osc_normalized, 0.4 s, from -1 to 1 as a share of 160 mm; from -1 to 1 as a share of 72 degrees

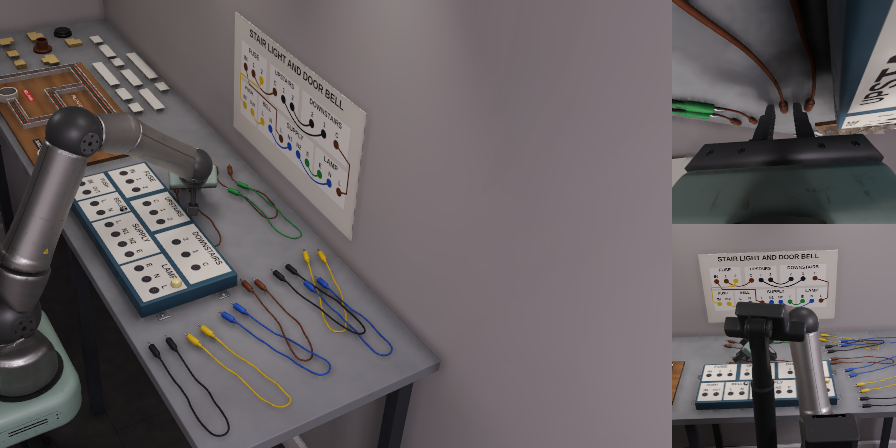R 557 285 18, 25 66 -71, -93 36 0, 26. Base. Camera -153 -1265 1168, 49 64 -59, 83 -55 9

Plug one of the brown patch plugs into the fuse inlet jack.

[-0.001, -0.002, -0.008, 0.000, 0.000, 0.000, 0.53, 0.000, 0.000, 0.000]
